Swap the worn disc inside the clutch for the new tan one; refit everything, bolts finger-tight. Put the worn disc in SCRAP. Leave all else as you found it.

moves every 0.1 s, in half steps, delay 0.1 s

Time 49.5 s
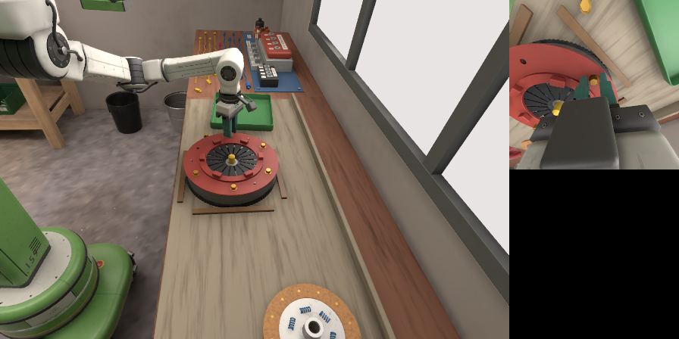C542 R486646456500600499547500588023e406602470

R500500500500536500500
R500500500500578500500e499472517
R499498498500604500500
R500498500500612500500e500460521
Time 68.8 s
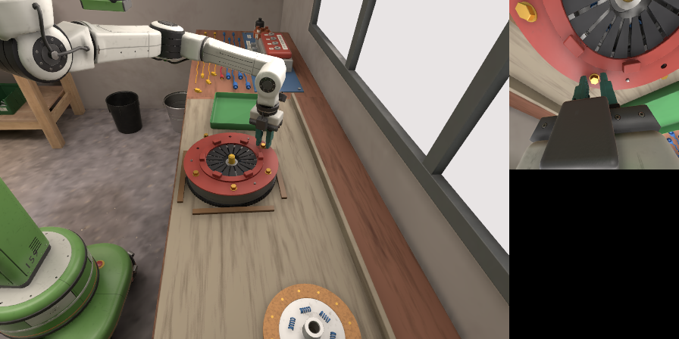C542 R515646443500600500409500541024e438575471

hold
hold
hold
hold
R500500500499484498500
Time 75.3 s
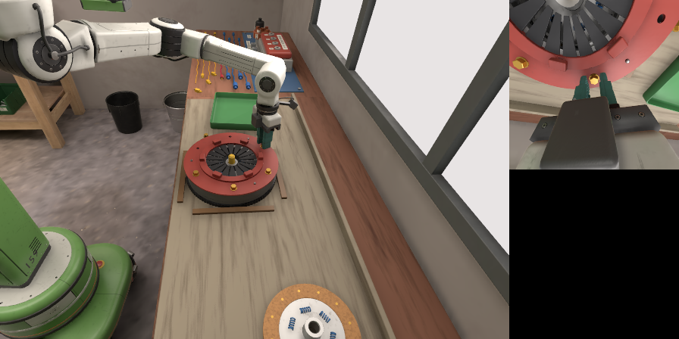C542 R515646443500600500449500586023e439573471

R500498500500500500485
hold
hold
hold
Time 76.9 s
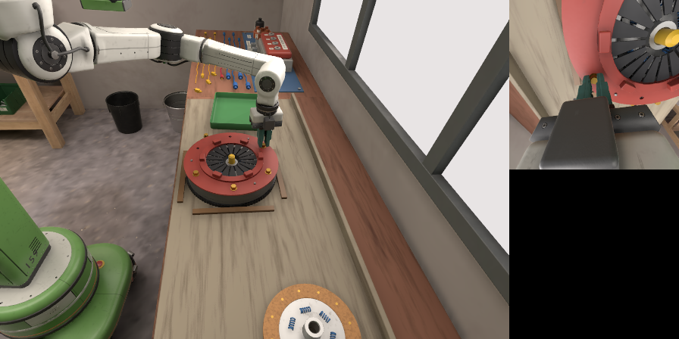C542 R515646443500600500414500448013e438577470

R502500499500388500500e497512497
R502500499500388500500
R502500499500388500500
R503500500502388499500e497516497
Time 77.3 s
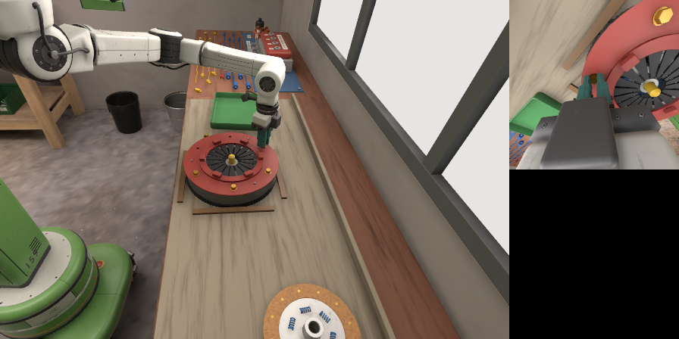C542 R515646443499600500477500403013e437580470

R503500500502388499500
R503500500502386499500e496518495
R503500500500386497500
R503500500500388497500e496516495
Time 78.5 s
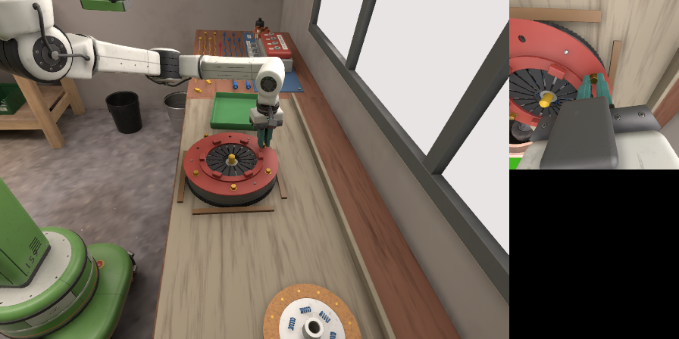C542 R515646443500600500581500558013e436593465

R500500503500390500510e498524488
R500500503500424500500
R498500501500466500500
hold
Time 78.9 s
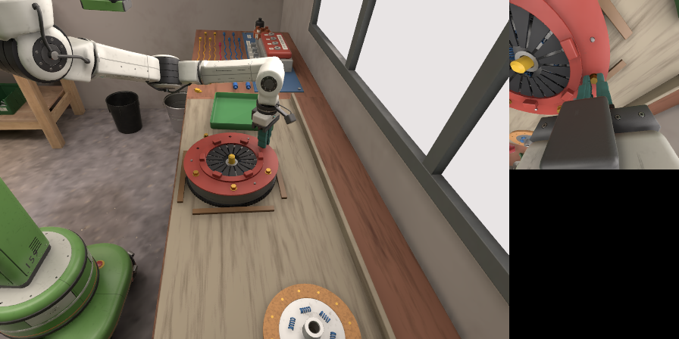C542 R515646443500600499548501588015e435596463

hold
R500500500
R500500500502504499500
R500500500500538500500
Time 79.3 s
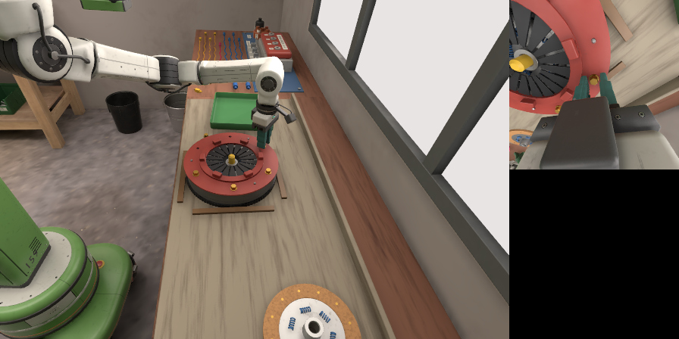C542 R515646443500600500551500586023e435597463

R500498500500580500500e503478510
R500498500500604500500
R500498500500610500500
R500500500500612500500e503472513
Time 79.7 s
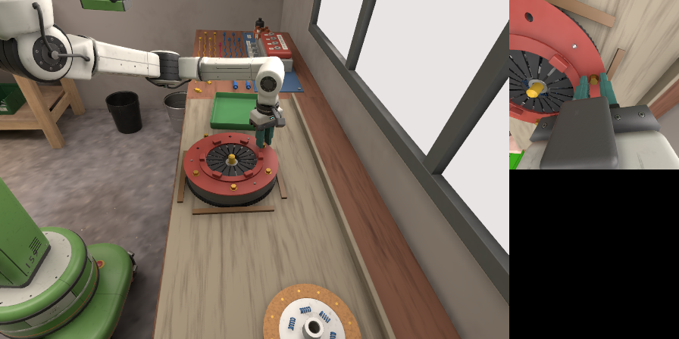C542 R515646443500600500596500529023e436592465

R500500500500612500500
R500498500500612500500
R499500498500612500500e502478509
R500500500500612500500
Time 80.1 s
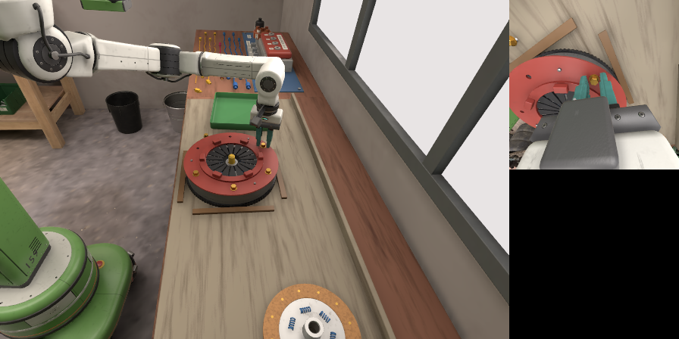C542 R515646443500600500587500451023e436587468

R499500498500612500500
R500498500500612500500e502480506
R500498500500612500500
R500498500500610500500
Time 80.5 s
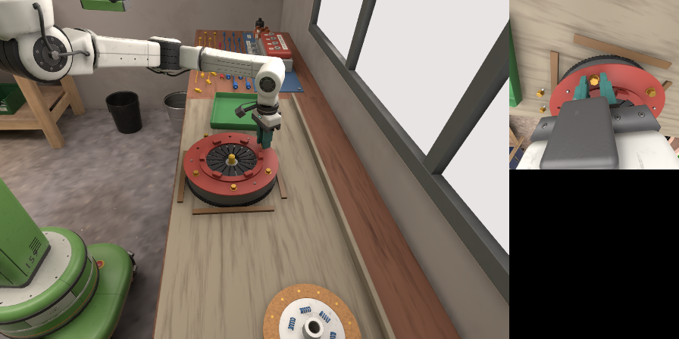C542 R515646443500600500535500406023e437583469

R499500498500612500500e502482506
R500500500500612500500
R500500500500612500500e504480505
R500500500500612500500
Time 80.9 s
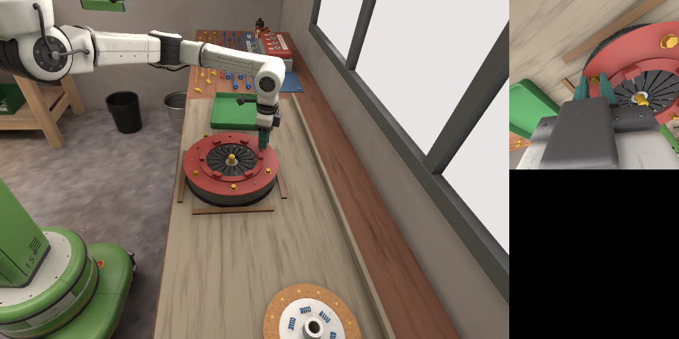C542 R515646443500600500448500415023e437580470

R500500500500612500500
R498498501500612500500e503486503
R500500500500612500500
R500500500500610500500e503482503
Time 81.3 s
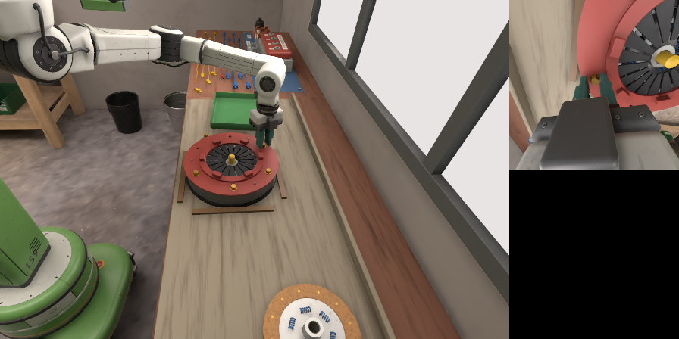C542 R515646443500600500405500469023e438577470

R500500500500610500500
R498498501500612500500
R499498498500612500500e504486502
R499498498500612500500
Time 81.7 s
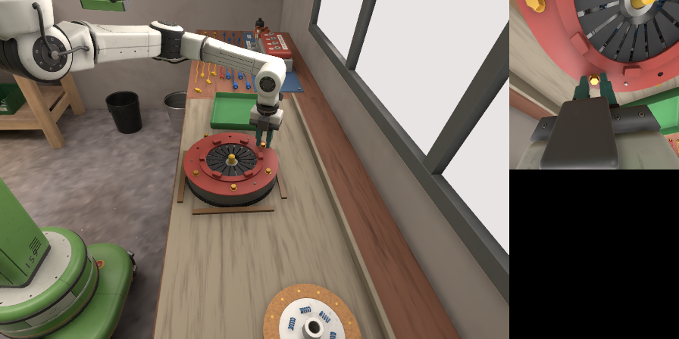C542 R515646443500600500412500547023e438574471

R500500500500610500500
R500500500500576500500
R500500500500532500500
hold
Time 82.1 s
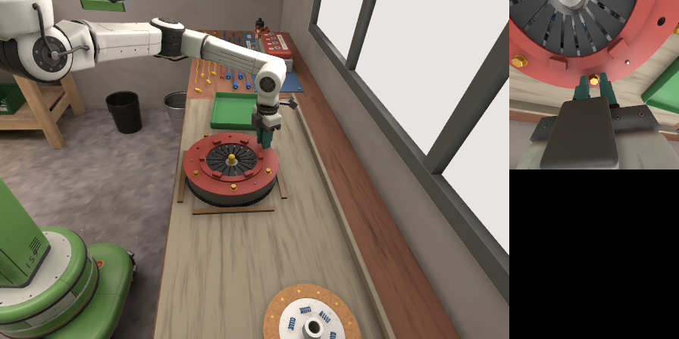C542 R515646443500600500448500586023e439573471

hold
hold
R500498500500500500485
hold
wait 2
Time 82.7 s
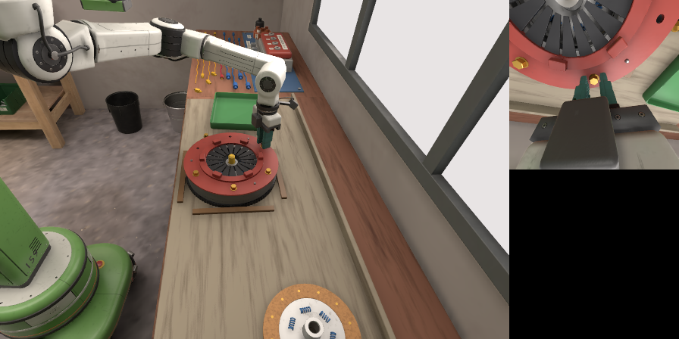C542 R515646443500600500449500586014e439573471

hold
hold
R499500498500484500500
R499500498500442500500e500500500
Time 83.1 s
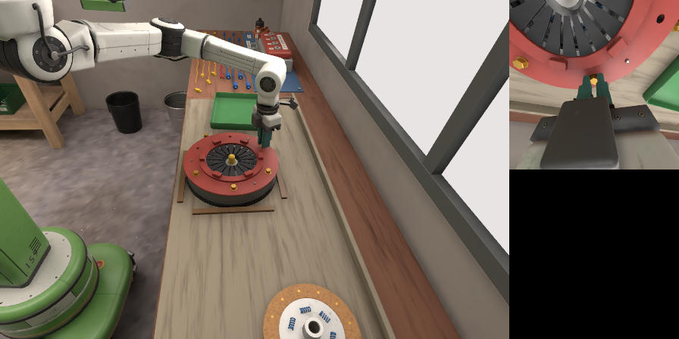C542 R515646443500600500445500584013e439573471

R499500498500406500500
R499500498500392500500
R500500500500390500500e499510498
R500500500500388500500
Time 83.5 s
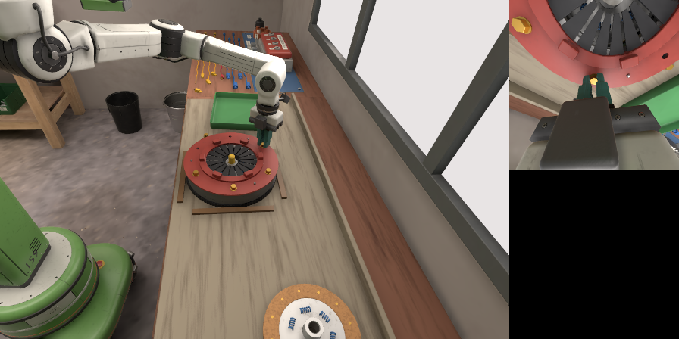C542 R515646443500600500407500536013e438575471

R500500500502388499500
R502500499502388499500e496514498
R502500499500388500500
R502500499500388500500e500510497
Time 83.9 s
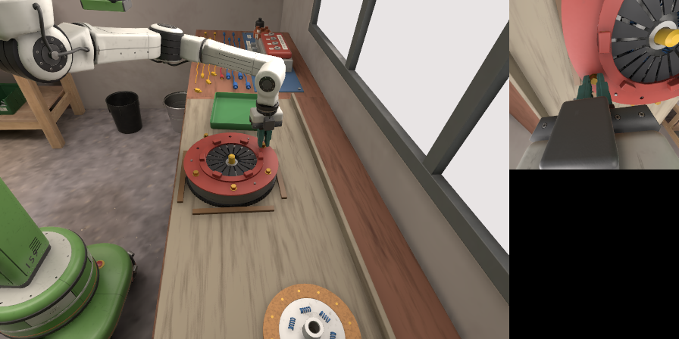C542 R515646443500600500410500457013e438578470

R502500499500388500500
R502500499500388500500
R502500499500388497500e497514497
R503500500500388497500
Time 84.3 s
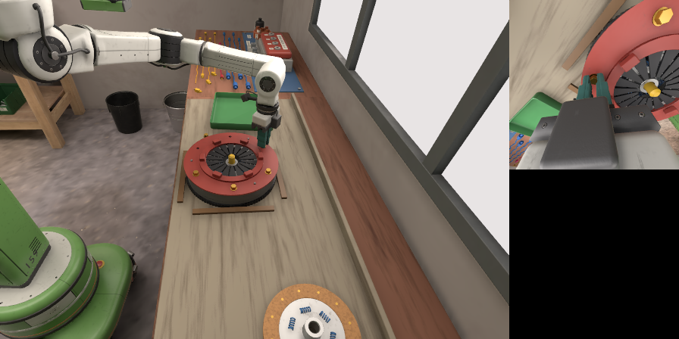C542 R515646443499600500468500405013e437580470

R503500500500388500500
R503500500500388500500e498520494
R503500500502388499500
R503500500502388499500e496516495
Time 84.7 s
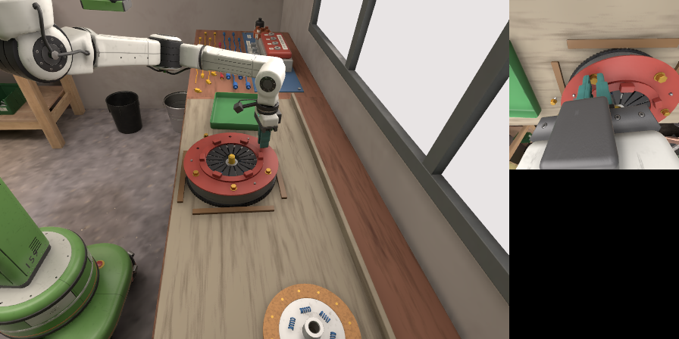C542 R515646443499600500546500411013e437584469

R503500500502388499500
R501500502502388499500
R501500502502388499500e496522493
R501500502500388500500
